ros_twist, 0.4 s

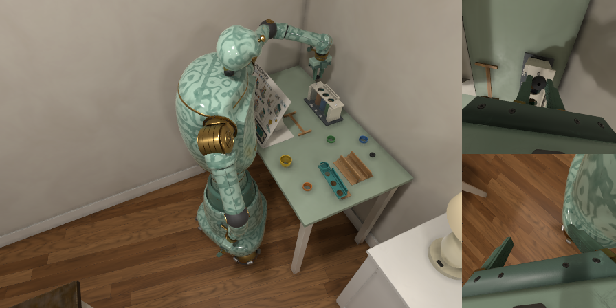R 22 -298 480, -41 -5 -91, 20 97 -15, 110. L 405 574 929, 0 1 -100, 84 54 0, 27. Base. Camera 308 -869 1956, -20 61 -77, 97 21 -8

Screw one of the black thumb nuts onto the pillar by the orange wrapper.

right_twist: {linear: {x: 0.000, y: 0.000, z: 0.000}, angular: {x: 0.00, y: 0.00, z: 0.00}}
right_gripper: {position: 0.110}
left_twist: {linear: {x: 0.003, y: -0.005, z: -0.063}, angular: {x: 0.00, y: 0.00, z: -0.06}}
left_gripper: {position: 0.018}
cmd_vel: {linear: {x: 0.000, y: 0.000}, angular: {z: 0.000}}
